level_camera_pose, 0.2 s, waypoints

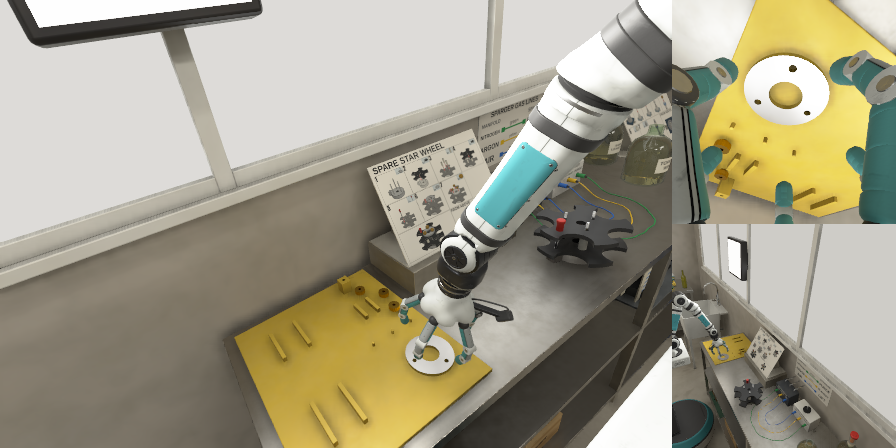R 123 566 502, -17 96 20, -97 -13 -18, 120, tips 0 -68 147, 64 -21 147, 40 55 146, -40 55 147, -64 -21 147. Base. Camera 1489, -8 48 87, 99 16 0
R531641375483596520403487482120t500500500i500500500m500500500r500500500l500500500 B500500500

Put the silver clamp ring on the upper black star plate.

R529647377490599512402492483120
